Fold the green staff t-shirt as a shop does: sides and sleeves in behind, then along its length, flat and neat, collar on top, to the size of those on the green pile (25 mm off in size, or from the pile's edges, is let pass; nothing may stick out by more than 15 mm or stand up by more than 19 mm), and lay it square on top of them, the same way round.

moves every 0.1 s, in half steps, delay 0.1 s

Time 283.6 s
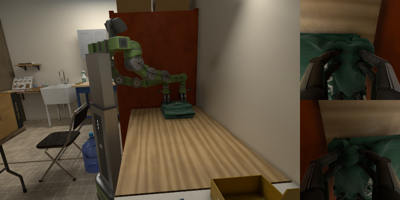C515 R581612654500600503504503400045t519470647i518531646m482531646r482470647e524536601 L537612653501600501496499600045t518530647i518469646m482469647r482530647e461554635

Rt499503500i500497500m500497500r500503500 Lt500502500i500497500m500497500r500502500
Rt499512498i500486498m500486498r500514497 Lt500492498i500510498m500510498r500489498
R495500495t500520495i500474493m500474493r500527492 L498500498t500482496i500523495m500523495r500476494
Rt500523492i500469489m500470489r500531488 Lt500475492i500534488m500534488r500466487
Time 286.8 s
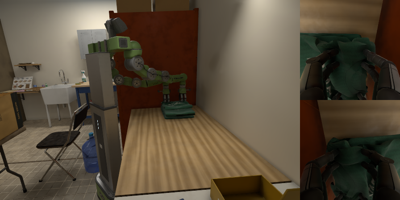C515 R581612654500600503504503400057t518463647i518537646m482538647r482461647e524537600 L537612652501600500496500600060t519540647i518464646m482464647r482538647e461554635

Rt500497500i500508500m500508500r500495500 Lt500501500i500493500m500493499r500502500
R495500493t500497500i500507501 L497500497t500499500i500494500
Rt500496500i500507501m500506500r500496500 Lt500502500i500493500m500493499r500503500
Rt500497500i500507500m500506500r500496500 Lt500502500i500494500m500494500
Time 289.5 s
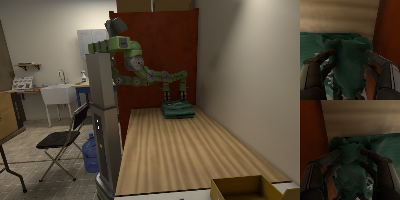C515 R581603653500600505504505400047t518469646i518533647m482533647r482467647e523537598 L537603651501600500496500600072t518544647i518456647m482456647r482544646e461550635

R496470491502500500500t500493500i500505500m500505500r500495500 L498470491t500506500i500494500m500494500r500506500
R497470487t500497500i500501500m500500501r500501500 L496472489496500501500t500501500i500499500m500499500r500501500
R498472483502500500500t500494500i500505500m500505500r500495500 L497474485t500506500i500493500m500493500r500507500
R498472481t500499500i500501500m500501500r500499500 L498474483t500503500i500499500m500499500r500501500
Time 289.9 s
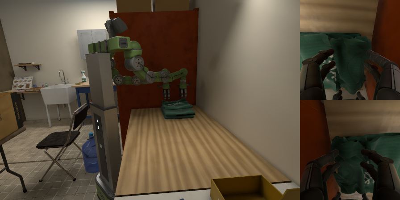C515 R581597651500600506504506400055t518464647i518536647m482536647r482465647e522538596 L537597649501600498496502600081t518549647i518452647m482452647r482548647e461546635

R498476483502500500500t500494500i500506500m500507500r500493500 L498476483498500500500t500506500i500493500m500494500r500507500
R498480483502500500500t500499500i500501500m500501500r500499500 L498482483i500499500m500500499r500501500
R497484487t500494500i500506500m500506500r500494500 L499486487498500500500t500505500i500494500m500494500r500506500
R496490491t500490500i500510500m500509500r500490500 L497490493t500506500i500493500m500492500r500507500
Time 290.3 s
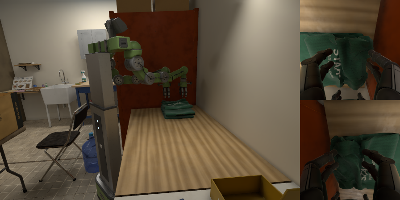C515 R581593647500600508504508400062t518461647i518539647m482540647r482461647e521538593 L537593646501600497496503600091t518554647i518447647m482448647r482553647e462544633

R497494495t500485500i500515500m500515500r500485500 L497494497m500492500
Rt500483500i500518500m500517500r500482500
hold
hold
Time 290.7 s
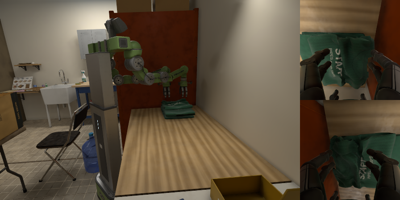C515 R581592647499600508504508400095t518444647i518555647m482555647r482445647e521538593 L537592645501600497496503600103t518560647i518441647m482441647r482559647e462544633

hold
hold
hold
R494498499
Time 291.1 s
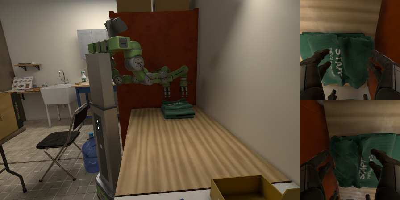C515 R581592647499600508504508400104t518440647i518560647m482559647r482440647e521538593 L537592645501600497496503600103t518560647i518441647m482440647r482559647e462544633

hold
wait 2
R497496497500502500500
R497496495500504500500t500499500i500501500m500502500r500499500 L498496500500496500500t500501500i500498500m500499500r500501500
R498496491500506500500 L498496500500492500500
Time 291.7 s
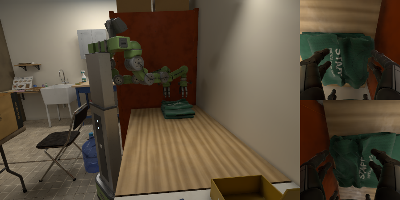C515 R581592646499600508503508400104t518440647i518560647m482559647r482440647e521538592 L537592645501600497495503600103t518560647i518440647m482440647r482559647e462544633

R497494487500508500500t500498500i500502500m500502500r500498500 L498494500502490498500t500502500m500498500r500502500
R498492483498512500500r500499500 L496494501502486498500i500499499
R496492481498516500500t500498500i500502500m500502500r500498500 L496492501502480500500t500502500i500498499m500497500r500503500
R495490476498520502500 L498492502504476501500m500498500
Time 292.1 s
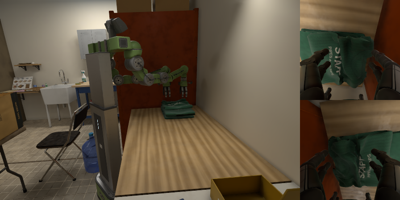C515 R581591644500600508496508400107t518438647i518562647m482561647r482439647e520539591 L537591645501600498487502599107t518562647i518439647m482439647r482561647e461543633

R494494472498522502500t500498500i500503500m500503500r500497500 L502490502504474499500t500502500i500497500m500498500r500503500
R494490472498526502500t500498500 L501492504504472499500t500502500m500498500
R492492472498526502500t500498500m500503500r500498500 L501492504504470499500i500498500r500502500
R492490472496526501500t500498500i500502500r500498500 L503490505506470499500t500502500i500498500m500497500r500502500
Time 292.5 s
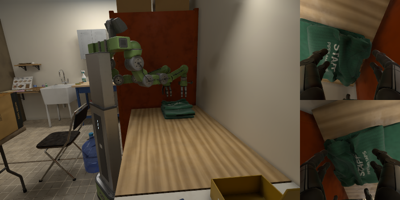C515 R580590638500600506479506402113t518436647i518564647m482564647r482436647e519542588 L538590646501600501468499595112t518564647i518436647m482436647r482564647e462541632

R492492472496526501500t500498500i500502500m500502500r500498500 L503490505506470499500t500502500i500498500r500502500
R491492474496526501500t500498500i500503500m500502500r500497500 L503492507504470499500t500503500i500497500m500497500r500503500
R489494475497526503500t500498500m500502500 L505492507504470499500
R489492475498528502500t500498500i500502500m500502500r500498500 L504492509504468499500t500502500i500498500m500498500r500502500
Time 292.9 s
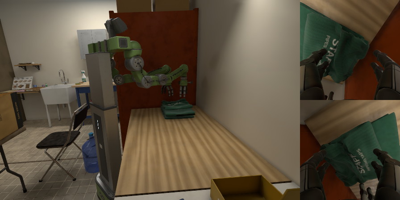C515 R579588632500600504461504408118t518433647i518567647m482567647r482433647e517543585 L539588647501600505448496585118t518567647i518433646m482433647r482567647e463539632

R489492475498532502500t500498500i500502500m500502500r500498500 L507494508507468497500t500502500i500498500r500502500
R485494474498534502500t500498500m500502500r500498500 L508494510507466495500i500498500m500498500r500502500
R483494476498536502500t500498500i500502500m500502500r500498500 L510494510507466495500t500502500i500498500r500502500
R481494475496536501500m500502500 L512494513505466495500i500498500m500498500r500502500
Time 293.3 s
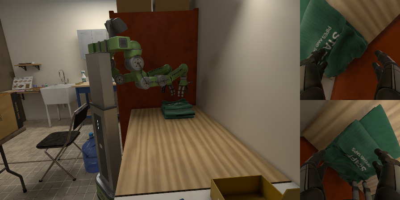C515 R576587626500600503438503422124t518430647i518570647m482570647r482430647e515545582 L542587650501599511426493567124t518570647i518430646m482430647r482570647e465536632

R478494477496536501500t500498500i500502500m500502500r500498500 L515494514505468495500t500502500i500498500m500498500e518490504
R478494479498536502500 L517494518507466495500m500498500r500502500e520490504
R478494479498536502500t500498500i500502500m500502500r500498500e486502489 L517494516507466495500t500502500i500498500m500498500e522488503
R478496481498536502500e484494488 L517494516507466495500r500502500e514494503
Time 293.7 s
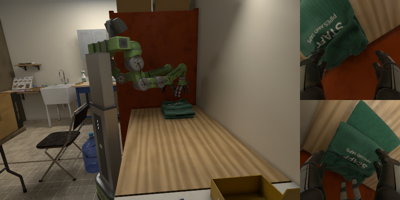C515 R573586622500600502421501438126t518428647i518572647m482572647r482428646e511547579 L545586653501599515413493550126t518572647i518428646m482428646r482572647e469534632

R477496483498536500500t500498500i500502500m500502500r500498500 L517496516507468495500t500502500i500498500m500498500e522482505
R476498487498534500500r500499500 L515498516505470495500m500499500r500501500
R478498489498530502500 L513496515506472493500
R477500491498526502500 L511498515506476493500
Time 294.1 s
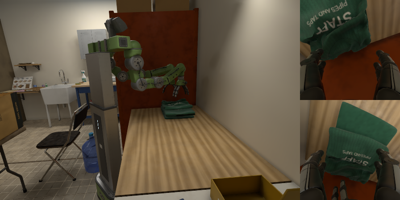C515 R569586619501600500408501461126t518426647i518574646m482574647r482426646e507547577 L550586656499598519404494528126t518574647i518426646m482426646r482574646e474530633

R479498491500522500500 L513498515505480495500
R479498491500520500500 L513498515505482495500
R479498491500520502500 L511498515505484495500e517494506
R481498494500520502500 L510498512505484495500e515500505
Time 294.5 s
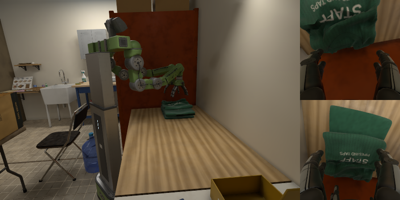C515 R565586617500600500403500476126t518426647i518574646m482574647r482426646e504549575 L553586659500598522401497513126t518574647i518426646m482426646r482574646e477527634

R480500496500520500500e500502500 L509498514503484495500e515496505
R482498496498518500500 L508496512503486495500e513490505
R482496496500514500500e498496502 L506496511503488497500e513488505
R486498497500512500500 L503498507503490497500e512488503
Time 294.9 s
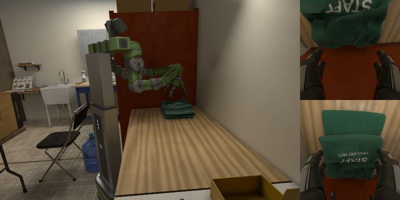C515 R561586616500600500400500491126t518426647i518574646m482574647r482426646e502550574 L556586662500597525400499501126t518574647i518426646m482426646r482574646e479526635

R490498498500508500500 L501498504502492498500
R492498500500506500500 L499498504502494498500
L500498502
hold
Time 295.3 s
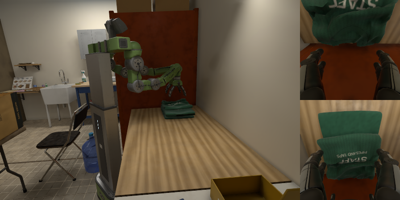C515 R560586616500600500400500496126t518426647i518574646m482574647r482426646e501550573 L557586663499596526400500496126t518574647i518426646m482426646r482574646e481524635

R496498499
hold
hold
R496504499 L496502501
R496516499e503518503 L496516501e502516502
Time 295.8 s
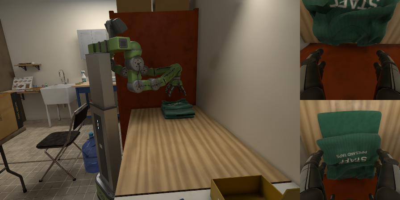C515 R560586616500600500400500496126t518426647i518574646m482574647r482426646e501550573 L557586663499596526400500496126t518574647i518426646m482426646r482574646e481524635

R496534499e503534503 L496532501e502532502
R498546502e503546503 L494546499e502544502
R498550502e503550503 L496550499e502544502
R498548500e503550503 L496550499e502546502
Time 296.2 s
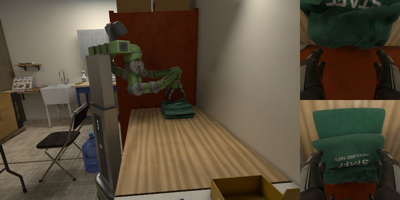C515 R560595616500600500400500496126t518426647i518574646m482574647r482426646e501559573 L557595663499597526400500496126t518574647i518426646m482426646r482574646e481533635

R496538499e503542503 L496536501e502542502
R496520499e505528505 L494520499e502530500
Re505512503
hold
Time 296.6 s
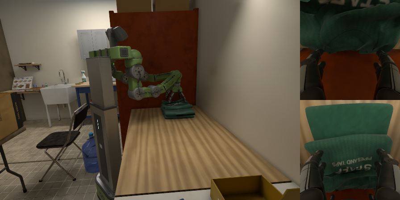C515 R560601616500600500400500496126t518426647i518574646m482574647r482426646e501565573 L557601663499596526400500496126t518574647i518426646m482426646r482574646e480539635

hold
R498500500 L496500501
hold
R498500500 L496500501
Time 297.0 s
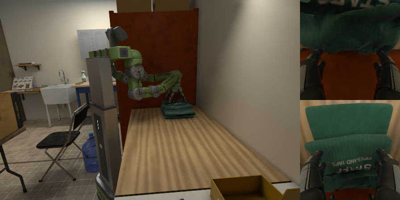C515 R560601616500600500400500495126t518426647i518574646m482574647r482426646e501565573 L557601663499596526400500496126t518574647i518426646m482426646r482574646e481539635

R496502499 L496502499
R496508499500502500500e500500500 L496506499e502512502
R496514499e498500500 L496512499e500518502
R496520499500502500500 L494518501e500516502
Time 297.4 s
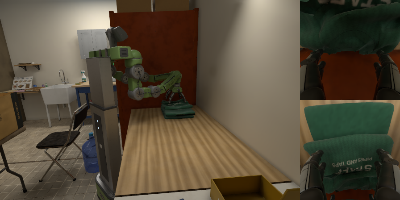C515 R560603616500600500400500496126t518426647i518574646m482574647r482426646e501565573 L557603663499596526400500496126t518574647i518426646m482426646r482574646e481541635

R498522500e502508500 L496520501e502510502
R498524500500502500500 L496522499
R498522498 L496522499
R497524497500502498500 L496522499498500500500
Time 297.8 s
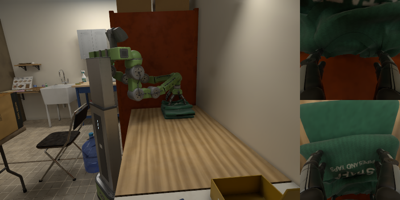C515 R560608616499600500400499497126t518426647i518574646m482574647r482426646e500568573 L557607663499596526400500496126t518574647i518426646m482426646r482574646e481544635

R496522499500504498500 L496522499
R496524499 L494520501
R498522500500502500500 L494520501
R498516498 L496518501i500501501
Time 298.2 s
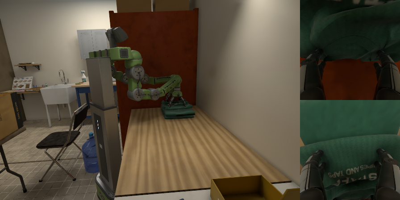C515 R560613616500600500400500499126t518426647i518574646m482574647r482426646e500572572 L557612663499597525400500496126t518574646i518425646m482426646r482574646e481544635

R498512500 L496514499
Rt500501500 L494510499t501499500
R498506500
Rm500499500 Li500503501
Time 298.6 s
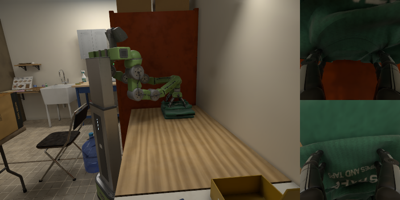C515 R560614616500600500400500500126t518426646i518575646m482575647r482426646e500572572 L557613663500597525400501496126t518575646i518424646m482426646r482574646e481544635

Ri500499501 Lt501498501i500504502
hold
Ri500498501 Li500505502
Rt501501501 Lt500497501
R497506497
R497506493500502500500 Lt500497502i500505502
R498506489i500498500
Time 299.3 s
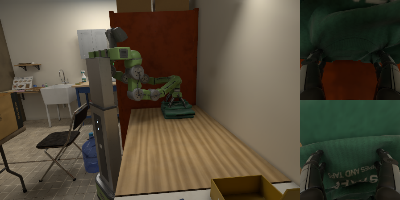C515 R560614615500600500400500500126t519425647i518574647m482574646r482426646e500573572 L557613663500597525400501496126t518575646i518425646m482426646r482574646e481544635

R499506485
R498506483m500498501r500501501 Lt501496501i500505502
R498506481498502500500t500502500
R498506481i500498501 Li500506502
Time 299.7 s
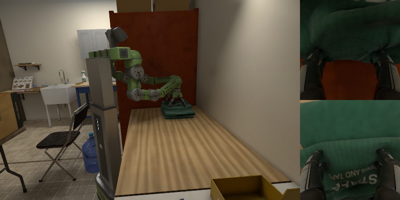C515 R560614613500600500400500501126t519426647i518574646m482574646r482425647e499573570 L557612663500597525400501496126t519574647i518425646m482426646r482574646e481544635

R500504482
R500504482
R498504479500502500500
R498504479
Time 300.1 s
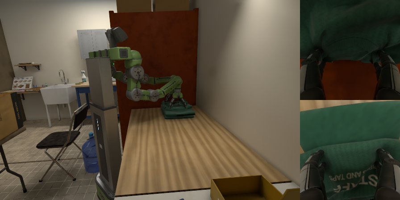C515 R560614609500600500400500502126t519427647i518574646m482574646r482426647e498573569 L557612663500597525400501496126t519575646i518426646m482426646r482574646e481544635

R498504481i500498501
R500504482498500500500t500499500
R500504482m500498501 Lt500496501
R498504481498502500500 Lt500496502
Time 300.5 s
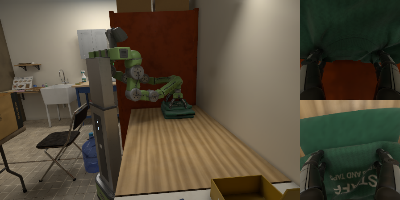C515 R560614606500600501400500503126t519426647i518574646m482574647r482426647e497573567 L557612663500597525400501496126t519574646i518426646m482426646r482574646e481544635

R498504481 Li500506502
R500504482i500499501r500502500 Lt500496502
R500504482
R499504484
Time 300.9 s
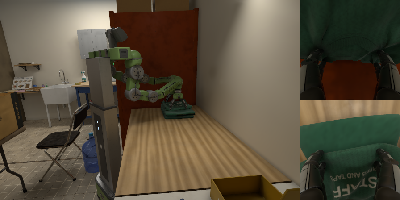C515 R560614603500600501400500504126t519426647i518574647m482574647r482426646e496574565 L557612663500597525400501496126t518574647i518426646m482426646r482574646e481544635

R499504487498502500500
Lt500495501
R497502495
hold
hold
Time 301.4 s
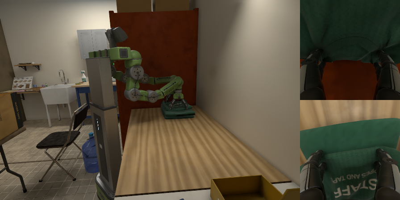C515 R560614601500600500400500505126t519426647i518573647m482574647r482426646e496574565 L557613663500597525400501496126t518573646i518426646m482426646r482574646e481544635

Li500506503
hold
Ri500500499r500501501 Lt500497502
hold
Ri500501499
Rm500498500
